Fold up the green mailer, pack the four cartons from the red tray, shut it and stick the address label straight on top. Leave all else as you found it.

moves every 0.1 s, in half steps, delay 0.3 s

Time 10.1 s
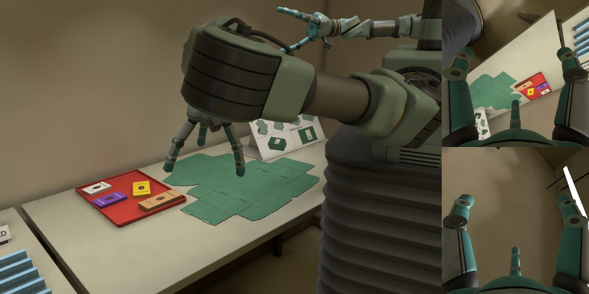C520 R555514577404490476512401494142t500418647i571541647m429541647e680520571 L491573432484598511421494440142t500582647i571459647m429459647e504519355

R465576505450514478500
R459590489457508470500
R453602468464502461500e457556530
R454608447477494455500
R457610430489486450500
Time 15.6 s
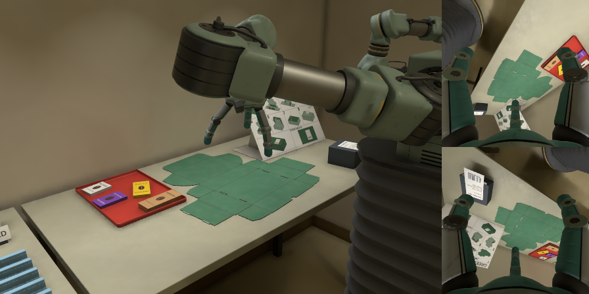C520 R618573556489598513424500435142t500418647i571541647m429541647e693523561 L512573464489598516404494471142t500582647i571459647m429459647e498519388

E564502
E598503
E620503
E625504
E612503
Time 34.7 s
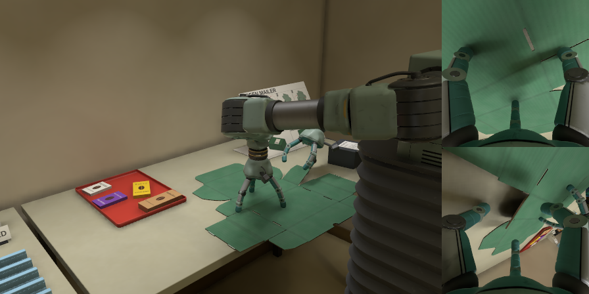C520 R570637572452579461439438451096t500444647i548528647m452528647e658577561 L528646523500600500422500437142t500582646i572459646m429459646e513560460

R447470460e470488501 Lm504501502
R449452461e472476505
R450446460
R445452453 Lt500491504
R439466448
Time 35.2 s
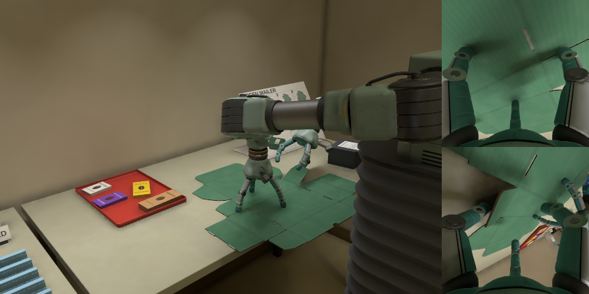C520 R562634566450577460440436452096t500444647i548528647m452528647e654577560 L528646523500600500422500437142t500582646i572459646m429459647e512560460

R435488447 Lt500491503
R435508447 Li486505505
R444528455t500503500
R456538462t500503499
R470538474 Li486505504
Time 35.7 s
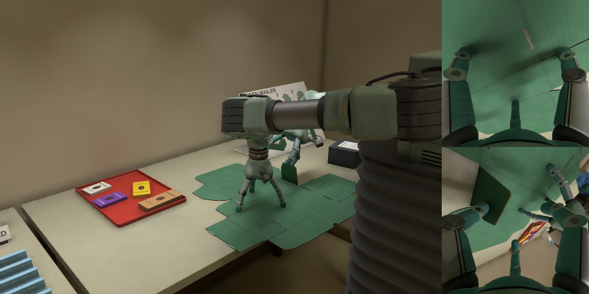C520 R549627556450577460440436452097t500442647i548528647m452528647e647574560 L528646523500600500422500437142t500582647i572459647m429459647e513560460

R480532483
R491510492
R497486497
R508452507 Lm504501501
R517424514e519454524
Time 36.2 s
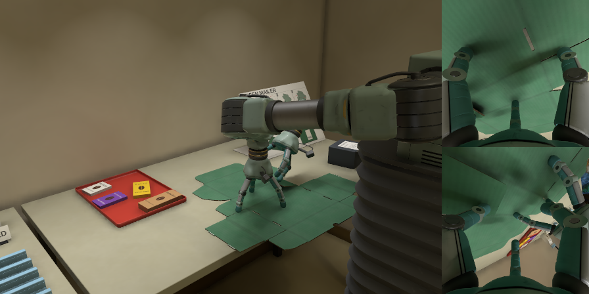C520 R542633550450577460440436452095t500445646i548528647m452528647e638578556 L528646523500600500422500437142t500582647i571459646m429459647e513560460

R532404527t500499501e534442531
R541402532e541442530
R533428526e531462519 Li485505505
R518462513e513480509
hold
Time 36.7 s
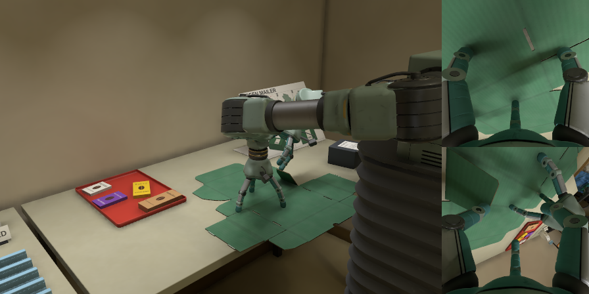C520 R545621552450577460440436452095t500444647i548528647m452528647e641572559 L528646523500600500422500437142t500582647i571459646m429459646e513560460

Lm505501502
hold
hold
Lt500492502m505502502
Li485506505
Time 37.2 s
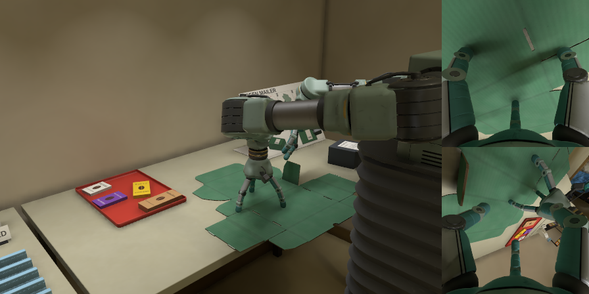C520 R548615555450577460440436452096t500444647i548528647m452528647e646567562 L528646523500600500422500437142t500582647i571459646m429459646e513560460

R511504481508496499500
R533514446525492498500 Lt500492503
R553524417539488494500
R563530399546486492500
R566530396548484491500
